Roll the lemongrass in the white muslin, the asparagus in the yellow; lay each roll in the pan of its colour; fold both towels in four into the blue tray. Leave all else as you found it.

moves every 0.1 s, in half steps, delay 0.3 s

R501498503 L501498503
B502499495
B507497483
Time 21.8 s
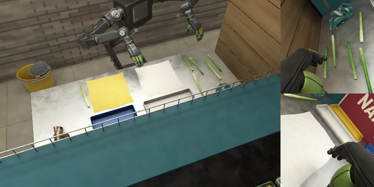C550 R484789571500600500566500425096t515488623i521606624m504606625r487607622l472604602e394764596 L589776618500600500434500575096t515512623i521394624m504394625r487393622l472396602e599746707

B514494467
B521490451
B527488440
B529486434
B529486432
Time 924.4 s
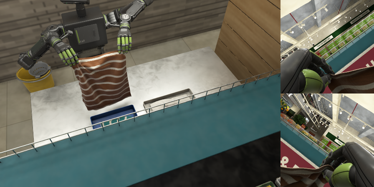C550 R403717490547567442541426448000t516548621i525554625m504553624r487550622l472552609e312752536 L465717511498567426501574567000t516448620i524444626m503450623r488452622l472450610e503705631

hold
hold
hold
hold
hold
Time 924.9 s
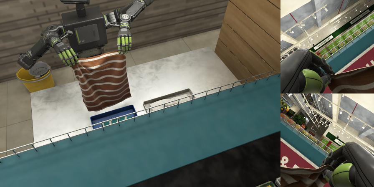C550 R403717490547567442541426448000t516548621i525554625m504553624r487550622l472552609e312753536 L465717511498567426501574567000t516448620i524444626m503450623r488452622l472450610e503705631

hold
hold
hold
hold
hold
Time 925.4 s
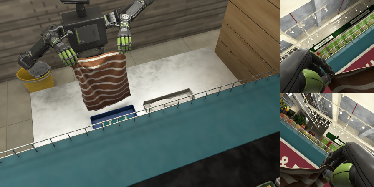C550 R403717490547567442541426448000t516548621i525554625m504553624r487550622l472552609e312753536 L465717511498567426501574567000t515448620i524444626m503450623r488452622l472450610e503705631

hold
hold
hold
hold
hold
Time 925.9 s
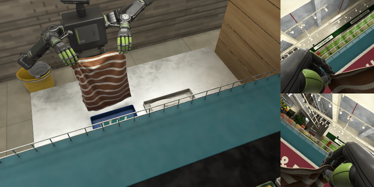C550 R403717490547567442541426448000t516548621i525554625m504553624r487550622l472552609e312753536 L465717511498567426501574567000t516448620i524444626m503450623r488452622l472450610e503705631

hold
R498506508502500501500 L496506507502500501500
R495514513504500505500 L496514512506500501500e504508500
R493524517508500506500 L495522518510500498500e509512500
R492530520510500507500 L494530520512500499500e513516500
R490536524511500510500 L492534525513502500500e513516500
R491538527512500511500 L492540528516500499500e514518503
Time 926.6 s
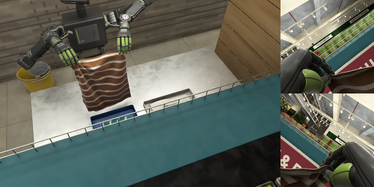C550 R403719491546568443543427446000t516548621i525554625m504553624r487550622l472552609e311753536 L464719512498569427501573569000t516448620i524444626m503450623r488452622l472450610e503706631

R489538530512500511500 L489538530516500499500e512516504
R488538532512500511500 L488538532516500499500e508510506
R489536535511500510500 L487534534516500499500
R488534536512500511500 L486534536516500499500
R488534536513500509500 L488536536516500499500
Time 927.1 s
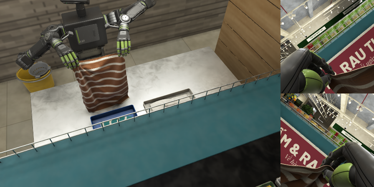C550 R400729497539578451548437439000t516549621i525554625m504553624r487550622l472552609e308754537 L463729519498578437501563578000t516448620i524444626m503450623r488452622l472450610e507710632

R489534535513500509500 L488534536514500498500
R490536536512500511500 L488534536516502499500
R489536535512500511500 L487536534516502499500e509514500
R489536535511500508500 L487536534516500499500e508514497
R490536533511500508500 L488536532516500499500
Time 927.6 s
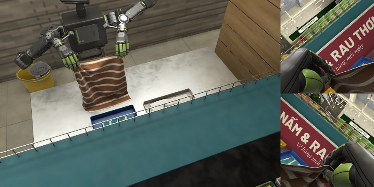C550 R397739507532586460553448433000t516549621i525554625m504553624r487550622l472552609e305754539 L459739528499586448501552586000t516448620i524444626m503451623r488452622l472450610e508711635

R491538531512498511500 L489538530514500498500
R490540528511500510500 L490540528513500500500
R491542529511500508500 L490542528515500501500
R492542528511500508500 L490542528513500500500
R492540528511500510500 L489542526514500498500
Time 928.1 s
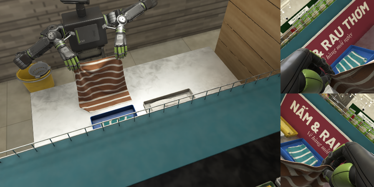C550 R394750516524592470558461428000t516549621i525554625m504553624r487550622l472552609e303755540 L456750537499592461502539592000t516448620i524444626m503451623r488452622l472450610e509713635

R491540527511500510500m501492496 L491542527514500498500
R491542527511500508500 L491542527514500498500e498498495
R491542527511500508500 L491542527513500500500e497496494
R492538528510500507500t503523487 L489538526513500500500
R492534523508500506500 L491534522512500499500
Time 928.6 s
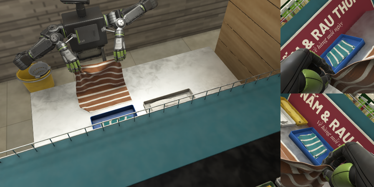C550 R391762523516596479560473425000t516549621i525555625m504554624r487550622l472552609e301758541 L454762544499596474502526596000t516448620i524444626m503451623r488452622l472450610e510714634

R495528518508500506500 L493528517509500500500
R495520513506500505500 L495520513506500501500
R497510510 L497508510
hold
hold
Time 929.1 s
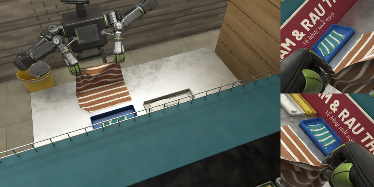C550 R389772529510599488561484423000t516549621i525555625m504554624r487550622l472552609e300760541 L452773550499599485502516599000t516448620i524444626m503451623r488452622l472450610e510714632

hold
hold
hold
hold
hold
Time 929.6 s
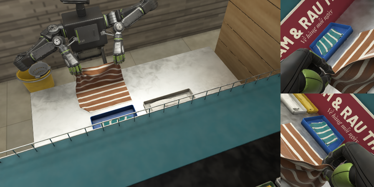C550 R389774530509599489562486423000t516549621i525555625m504554624r487550622l472552609e300761541 L451774551499599486502514599000t516448620i524444626m503451623r488452622l472450610e510715632

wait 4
R502488496498498499500 L502490496498500499500
R503478490495498497500 L505480491494500499500
R501470485492498494500 L506470485491500500500
R501464480490496493500 L507462483488500501500
R503456477490496493500 L507456479487500500500
R504452475491496491500 L509454478487500500500
R504452475489494490500 L510452476487500500500e496492507
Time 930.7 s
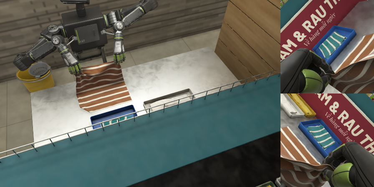C550 R390769527512598485562481424000t516549621i525555625m504554624r487550622l472552609e300760542 L452769548499598481502519598000t516448620i524444626m503451623r488452622l472450610e510714633

R502452474487494491500 L510452476487500500500e496492507
R502450474488496489500 L508452475485500499500e497494505
R502452474489496490500 L508452475484500501500e498496504
R503454472489496490500 L509452473484500501500
R504454471489496490500 L509454473485500499500
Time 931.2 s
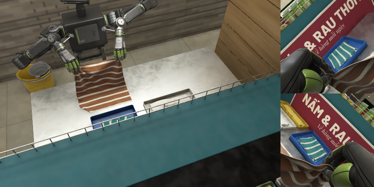C550 R391757519521595476564468430000t516549621i525555625m504554624r487550622l472552609e299758542 L455757541499595469503531595000t516448620i524444626m503451623r488452622l472450610e510713635

R505456469489494490500 L510456472487500500500
R506458467489494490500 L509458469486500502500
R504460466489496490500 L509460466486500502500
R505460464489496490500 L509460466485500499500
R505460464489496490500 L509458466485500499500
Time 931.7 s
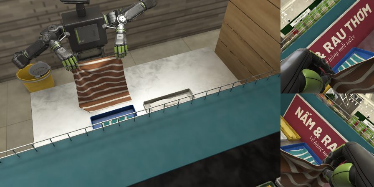C550 R392745510531590469563456436000t516549621i525555625m504554624r487550622l472552609e299756542 L458745533499590457503543590000t516448620i524444626m503451623r488452622l472450610e509712634

R503460463490494488500 L509458466486500502500
R503460463490494488500 L509460466486500502500
R505460464489494490500 L509460466485500499500e490492484
R505460464489494490500 L507458465487500500500
R503460463491494491500 L506456467488500501500
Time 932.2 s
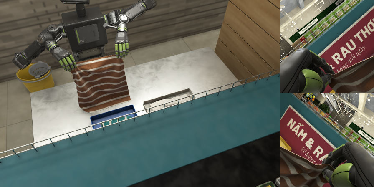C550 R394733499541583462561444444000t516549621i525555625m504554624r487550622l472552609e301756541 L460733521499583444502556583000t516448620i524444626m503451623r488452622l472450610e508712630

R501460464493494492500 L503456468490500502500
R500460466495492493500 L503456468490500502500
R500464470497492494500 L504460471491500500500
R500470475496494495500 L502464474494500499500
R499476481496496495500 L500468482496500500500
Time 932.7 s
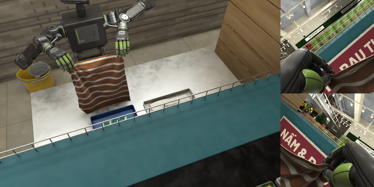C550 R395724489549577460560436451000t516549621i525554625m504554624r487550622l472552609e305755539 L462723512498578437502563578000t516448620i524444626m503451623r488452622l472450610e505710626

R500480487497496496500 L502476488496498500500
L500486496
R500494500 L500494500
hold
hold
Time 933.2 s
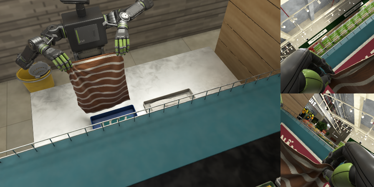C550 R396717483554574461560433456000t516549621i525554625m504554624r487550622l472552609e309753537 L462715506499575433502567575000t516448620i524444626m503451623r488452622l472450610e502707622

hold
hold
hold
hold
hold
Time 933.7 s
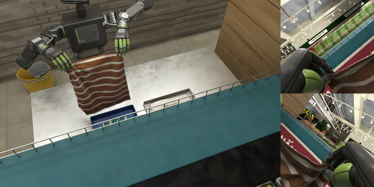C550 R396717483554574460560433456000t516549621i525554625m504554624r487550622l472552609e309753537 L462715506499575433502567575000t516448620i524444626m503451623r488452622l472450610e502707622

hold
hold
hold
hold
hold
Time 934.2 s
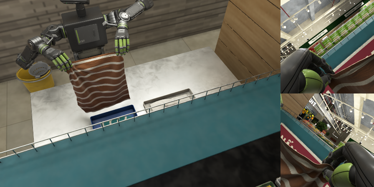C550 R396717483554574460560433456000t516549621i525554625m504554624r487550622l472552609e309753537 L462715506499575433502567575000t516448620i524444626m503451623r488452622l472450610e502707622

hold
hold
hold
hold
hold
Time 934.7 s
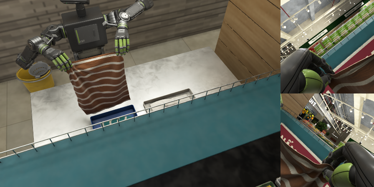C550 R396717483554574460560433456000t516549621i525554625m504554624r487550622l472552609e309753537 L462715506499575433502567575000t516448620i524444626m503451623r488452622l472450610e502707622

hold
hold
hold
hold
hold
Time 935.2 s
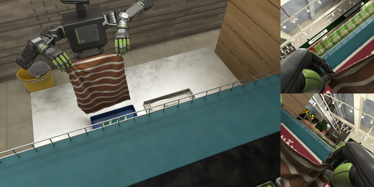C550 R396717483554574460560433456000t516549621i525554625m504554624r487550622l472552609e309753537 L462715506499575433502567575000t516448620i524444626m503451623r488452622l472450610e502707622

hold
hold
hold
hold
hold
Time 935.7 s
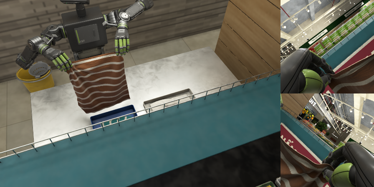C550 R396717483554574460560433456000t516549621i525554625m504554624r487550622l472552609e309753537 L462715506499575433502567575000t516448620i524444626m503451623r488452622l472450610e502707622

hold
hold
hold
hold
R501496503501502503500 L499498502502500501500
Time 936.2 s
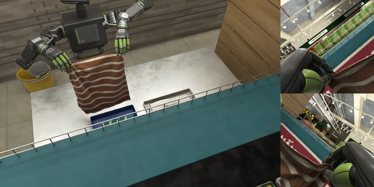C550 R396717483554574460560433456000t516549621i525554625m504554624r487550622l472552609e309753537 L462715506499575433502567575000t516448620i524444626m503451623r488452622l472450610e502707622

R501496503503504506500 L499498502506500501500
R502498501507506508500 L500498500512498499500
R502500501510506512500 L501496498514498498500e480482492
R502496501510508514500 L499498497516498499500
R500496500510510514500 L501498498518498500500
R501496498510510514500 L500498500518498500500
R501498498513510514500 L500500500520498501500
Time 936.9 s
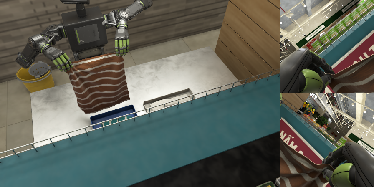C550 R396718483548579462562439451000t516549621i525554625m504554624r487550622l472552609e311749536 L462715505500579439502561579000t516448620i524444626m503451623r488452622l472450610e499705621

R503498499513510514500 L499500497520498501500
R503498499513510514500 L499500497519498499500
R501496498513510514500 L499500497519496499500
R500496500513510514500 L499498497518496500500
R500498500513510514500 L499498497518498500500
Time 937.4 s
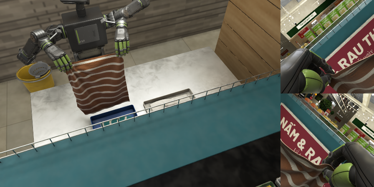C550 R395718482534589468564454439000t516549621i525555625m504554624r487550622l472552609e316741535 L462716505500589454500546589000t516448620i524444626m503451623r488452622l472450610e495703616

R501498498513510514500 L501500498520498501500
R504498497513510514500 L498500499520498501500
R503498499514510512500 L499500497518498500500
R501498498514510512500 L501500498518496500500
R501498498514510512500 L501500498518496500500
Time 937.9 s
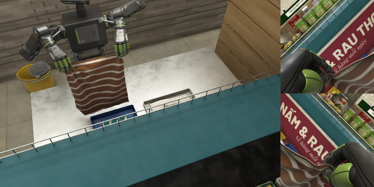C550 R395718481520596478563470428000t516549621i525555625m504554625r487550622l472552609e324733535 L462717504501596471497529596000t516448620i524444626m503451623r488452622l472450610e489702609

R501498498512510511500 L501498498518498500500
R501498498511508510500 L501500498515498501500
R500498500510506507500 L498500499511498501500
R501496503508504506500 L499500502509498500500
hold
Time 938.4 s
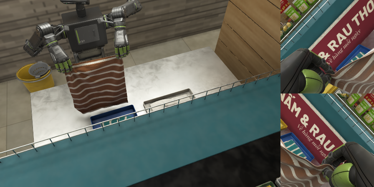C550 R395719480506599491557489419000t516549621i525555625m504554625r487550622l472552609e334725537 L462718503501599489495511599000t516448620i524444626m503451623r488452622l472450610e480702600

R499498502500502500500
R499498502
hold
hold
hold
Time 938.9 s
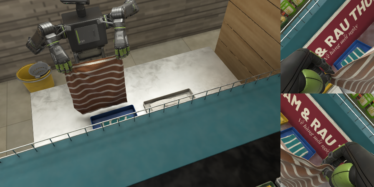C550 R395719480503600495555495417000t516549621i525555625m504554625r487550622l472552609e336723538 L462718503500600494494506600000t516448620i524444626m503451623r488452622l472450610e478702598

hold
hold
hold
hold
L501498503
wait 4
R498500504
R500506504 L502504505
R502512505496500498500 L501512507497500501500
R503520508496500495500 L504520509493500501500
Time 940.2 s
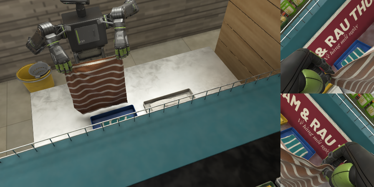C550 R395719480503600495555494417000t516549621i525555625m504554625r487550622l472552609e336723538 L462718503500600494494506600000t516448620i524444626m503451623r488452622l472450610e478702598

R504524513496500495500 L506524514493500501500
R507522522495500497500 L509522523494500499500e532500530
R511520531495500497500 L511518531494500499500e533498535
R511516535496500495500e486528493 L513516536494500499500e534500538
R513514536496500495500 L513516536496500500500
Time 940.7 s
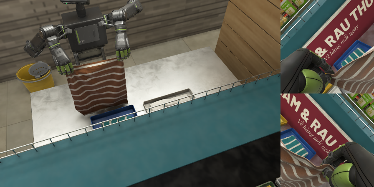C550 R396724482505600492555490417000t516549621i525555625m504554625r487550622l472552609e332727536 L463723505500600490494510599000t516448620i524444626m503451623r488452622l472450610e483703602

R513514536 L513514536496500500500
R513514536496500498500 L513514536496500500500
R509516534 L511514535496500500500
R507518535498500499500 L508518536
R502518535 L502520535
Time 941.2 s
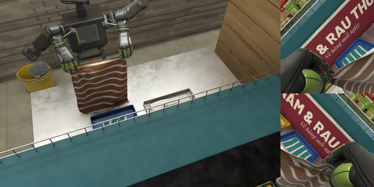C550 R400729491509599487555485418000t516549621i525555625m504554625r487550622l472552609e327735535 L467728514501599485494515599000t516448620i524444626m503451623r488452622l472450610e494703614

R499520533 L499520533
R497522532 L497520532
R495522531 L497522532
R494520529 L496520529
R495518527 L496518525
